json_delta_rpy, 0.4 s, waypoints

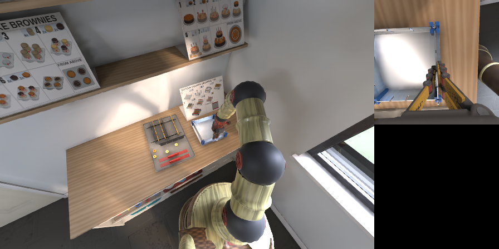R 580 -94 877, 0 0 -100, -96 -27 0, 2. Base. Camera 52 183 1866, 56 -5 -83, -9 -100 0

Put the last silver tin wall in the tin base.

{"arm": {"position": {"x": -0.9, "y": 0.1, "z": -4.4}, "grip": 0.00}, "base": {"forward": 0.0, "left": -0.2, "turn_left": 0.0}}
